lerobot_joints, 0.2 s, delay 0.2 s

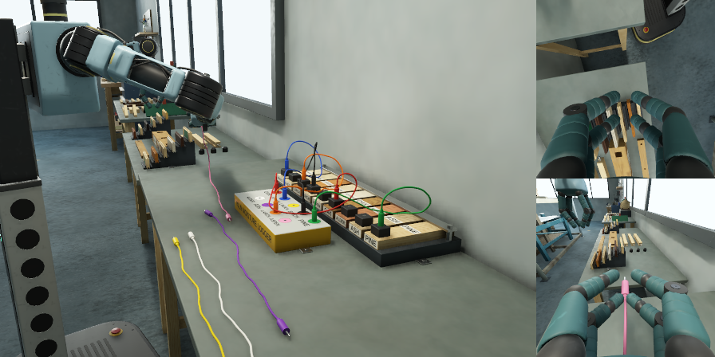R joints 62 44 -88 107 100 -7 54, 493 49 196, 35 89 -28, 93 -36 0, 14, tips 19 -15 131, 19 15 131, -19 8 130, -19 -10 130. L joints 70 74 -64 103 91 -98 3, 444 365 227, -4 -8 -100, -91 42 0, 14, tips 19 15 131, 19 -15 131, -19 -15 131, -19 15 131. Torso joints 740. Base. Camera -216 -1377 419, 55 79 -27, 82 -57 -2
{"right_j1.pos": 61.6, "right_j2.pos": 43.9, "right_j3.pos": -87.5, "right_j4.pos": 106.6, "right_j5.pos": 100.0, "right_j6.pos": -6.8, "right_j7.pos": 54.0, "right_grip.pos": 12, "right_thumb_x.pos": 18.6, "right_thumb_y.pos": -15.3, "right_thumb_z.pos": 130.9, "right_index_x.pos": 18.6, "right_index_y.pos": 14.8, "right_index_z.pos": 131.2, "right_middle_x.pos": -18.6, "right_middle_y.pos": 8.1, "right_middle_z.pos": 130.2, "right_ring_x.pos": -18.6, "right_ring_y.pos": -9.8, "right_ring_z.pos": 130.3, "left_j1.pos": 70.4, "left_j2.pos": 74.2, "left_j3.pos": -63.8, "left_j4.pos": 102.7, "left_j5.pos": 91.4, "left_j6.pos": -98.0, "left_j7.pos": 2.7, "left_grip.pos": 12, "left_thumb_x.pos": 18.6, "left_thumb_y.pos": 14.9, "left_thumb_z.pos": 131.5, "left_index_x.pos": 18.6, "left_index_y.pos": -14.9, "left_index_z.pos": 131.1, "left_middle_x.pos": -18.6, "left_middle_y.pos": -15.4, "left_middle_z.pos": 130.9, "left_ring_x.pos": -18.6, "left_ring_y.pos": 14.9, "left_ring_z.pos": 131.1, "t1.pos": 739.7, "forward.pos": 0.0, "left.pos": 0.0, "turn_left.pos": 0.0}

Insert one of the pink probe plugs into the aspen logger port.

{"right_j1.pos": 80.4, "right_j2.pos": 62.6, "right_j3.pos": -90.5, "right_j4.pos": 127.6, "right_j5.pos": 97.1, "right_j6.pos": -13.3, "right_j7.pos": 73.1, "right_grip.pos": 13, "right_thumb_x.pos": 18.6, "right_thumb_y.pos": -14.9, "right_thumb_z.pos": 131.6, "right_index_x.pos": 18.6, "right_index_y.pos": 15.0, "right_index_z.pos": 131.3, "right_middle_x.pos": -19.6, "right_middle_y.pos": -1.5, "right_middle_z.pos": 126.2, "right_ring_x.pos": -21.6, "right_ring_y.pos": 0.4, "right_ring_z.pos": 126.1, "left_j1.pos": 70.4, "left_j2.pos": 74.2, "left_j3.pos": -63.7, "left_j4.pos": 102.7, "left_j5.pos": 91.4, "left_j6.pos": -98.0, "left_j7.pos": 2.8, "left_grip.pos": 12, "left_thumb_x.pos": 18.6, "left_thumb_y.pos": 15.0, "left_thumb_z.pos": 131.5, "left_index_x.pos": 18.6, "left_index_y.pos": -15.4, "left_index_z.pos": 131.3, "left_middle_x.pos": -18.6, "left_middle_y.pos": -15.3, "left_middle_z.pos": 131.0, "left_ring_x.pos": -18.6, "left_ring_y.pos": 15.4, "left_ring_z.pos": 131.0, "t1.pos": 739.4, "forward.pos": 0.0, "left.pos": 0.0, "turn_left.pos": 0.0}
